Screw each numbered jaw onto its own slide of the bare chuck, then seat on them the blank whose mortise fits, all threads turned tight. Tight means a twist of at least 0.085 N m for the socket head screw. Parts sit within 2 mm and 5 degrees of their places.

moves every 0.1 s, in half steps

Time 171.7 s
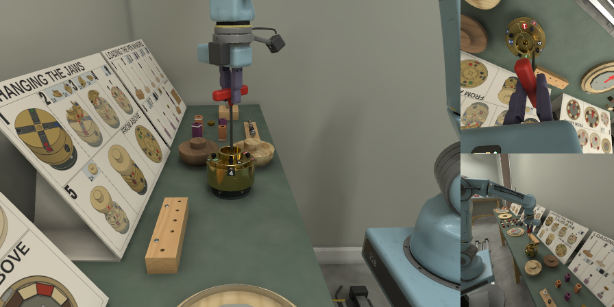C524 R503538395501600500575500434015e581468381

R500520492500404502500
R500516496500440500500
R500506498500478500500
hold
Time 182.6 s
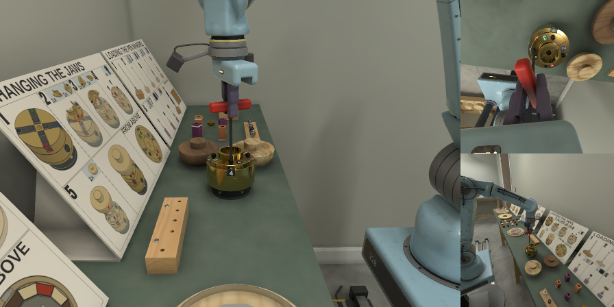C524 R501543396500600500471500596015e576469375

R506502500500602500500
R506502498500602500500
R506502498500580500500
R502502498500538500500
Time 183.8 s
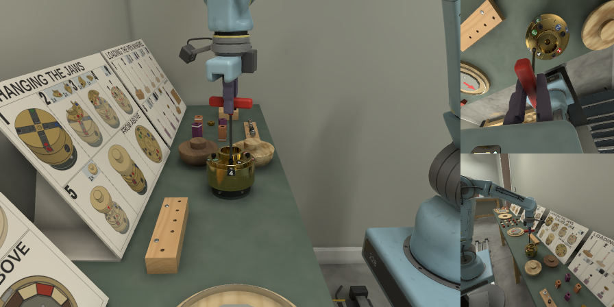C524 R502541396500600500518500598015e577469373

R494498500500398500500
R494500498500398500500
R494500498500398500500
R494500496500400500500
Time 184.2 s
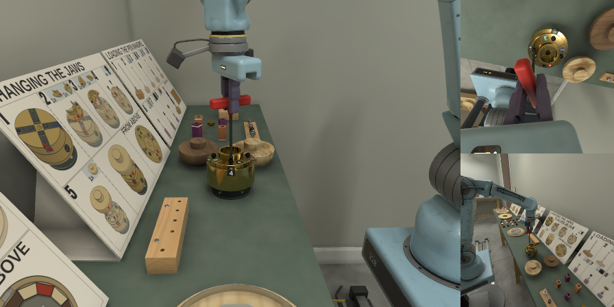C524 R500541396500600500445500583015e576469375

R496498494500398500500
R496500494500398500500
R496500494500398500500
R498500494500398500500
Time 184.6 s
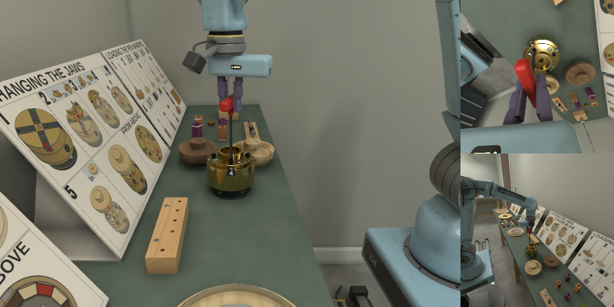C524 R499541395500600500402500522015e576469376

R500500494500398500500
R502500494502398500500
R502498494502396500500
R504498494500398500500
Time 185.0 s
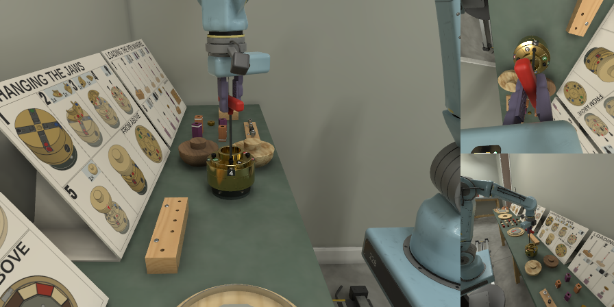C524 R500541393500600500415500448015e577469377

R504500496500398500500
R506500496500398500500
R506500496500398500500
R506500498500400500500
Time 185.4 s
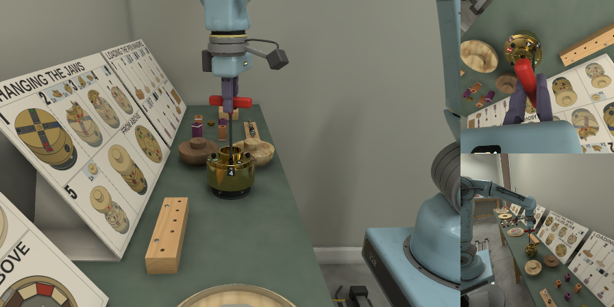C524 R501541393500600500475500403015e578468378

R506500500500398500500
R506498500500398500500
R506498500500400500500
R506500502500402500500
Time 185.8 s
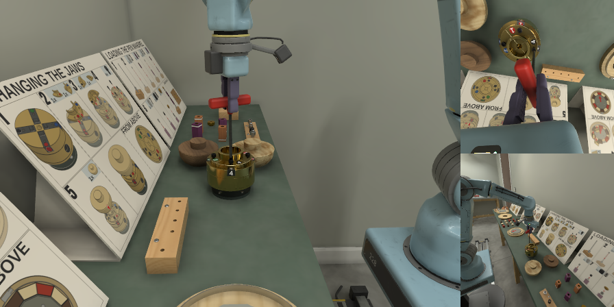C524 R502541393500600500548500413015e580468379

R506500504500400502500
R504500506500402502500
R504500506500402500500
R502502506500402500500
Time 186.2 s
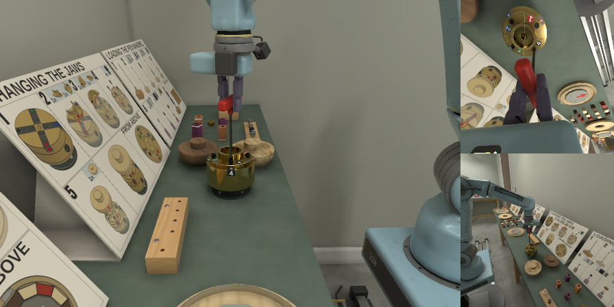C524 R503541394500600500592500460015e581468381

R500502506500402500500
R500502504500428500500
R500500502500468500500
hold
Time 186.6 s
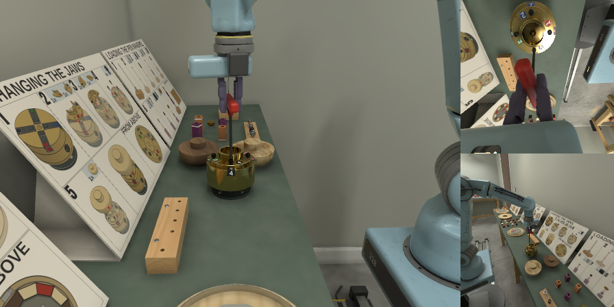C524 R503542395500600500598500519015e581468382

hold
R500500500500500500500
R500502502
R500506502
R500510502
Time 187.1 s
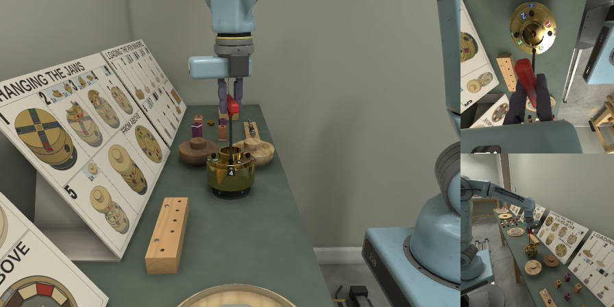C524 R503542395500600500598500519015e581468382

R500510500
R500506500500510500500
R500502498500528500500
R500502496500556500500
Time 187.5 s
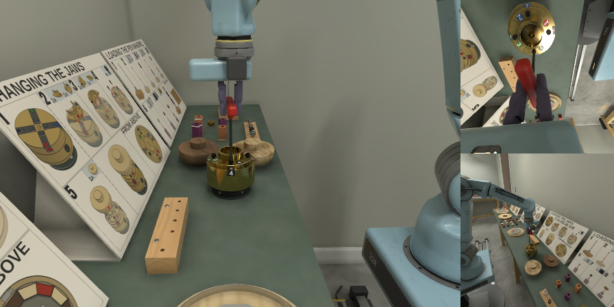C524 R503543395500600500600500504015e580468382

R498502494500582500500
R498502494500596500500
R496502494500600500500
R496502494500602500500
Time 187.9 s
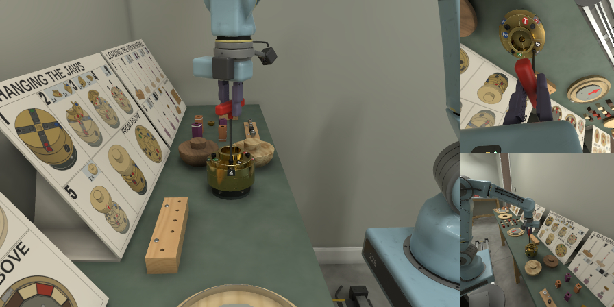C524 R503543394500600500584500445015e580468380

R494502496500602498500
R494502498500602500500
R494502498500602500500
R492502500502600500500e494502502
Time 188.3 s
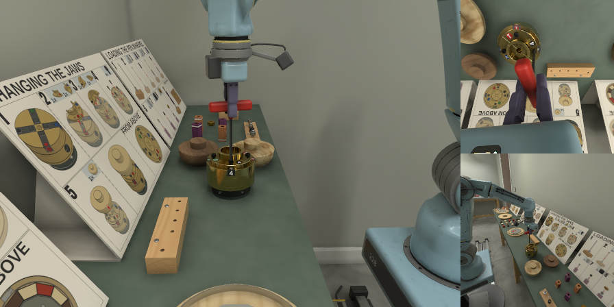C524 R502543393500600500514500401015e579468379

R492502500500602498500
R492502502500602500500
R494502504500602500500
R494502504500600500500
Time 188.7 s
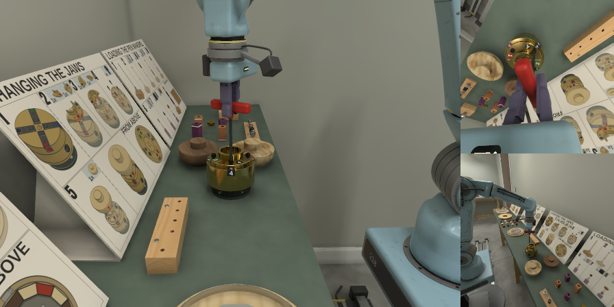C524 R500543393500600500441500419015e577469379

R496502506500602500500
R496502506500600500500
R496502508500602500500
R498502508500604500500
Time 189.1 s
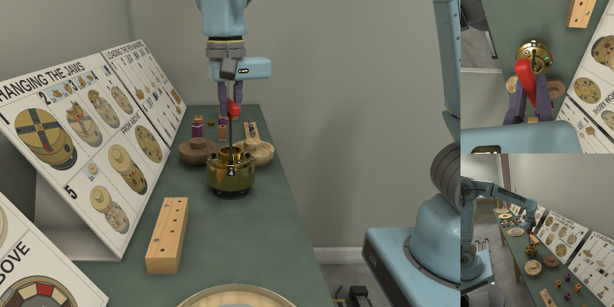C524 R499543394500600500402500482015e576469377

R500502508500604500500
R502502508502606500500
R502502506502606500500
R504502506500604500500
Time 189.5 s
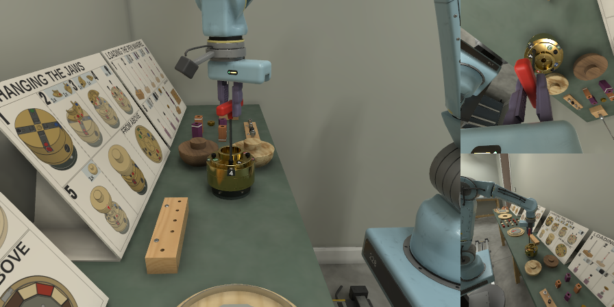C524 R500543395500600500418500557015e576469376

R506502506500604500500
R506502504500602500500
R506502504500602500500
R506502502500602500500
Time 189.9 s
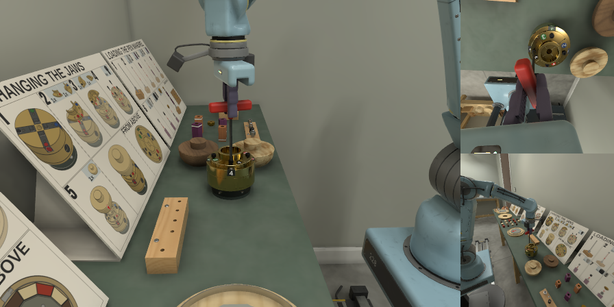C524 R501543396500600499481501598015e576469374

R506502500502600500500
R506504498502602500500
R506504500500580500500
R502504500500538500500
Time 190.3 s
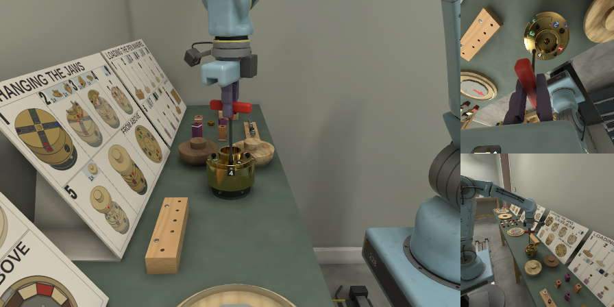C524 R502543396500600499543501590015e577469373

hold
hold
R500496500502494500500
R500490502502482500500
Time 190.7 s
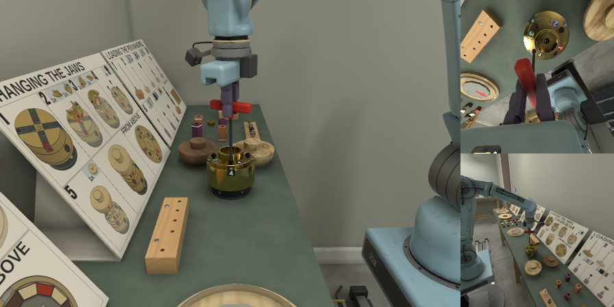C524 R502543396500600500541500591015e577469373

R498488502500448500500
R494492502500416500500
R492498500500400500500
R494500498500398500500
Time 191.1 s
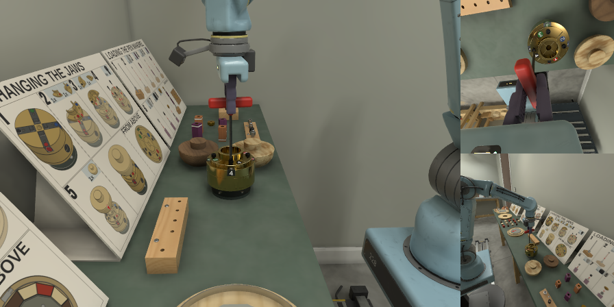C524 R501542396500600500480500598015e577469374

R494500498500398500500
R494498498500400500500
R494500496500398498500
R496500496500398498500
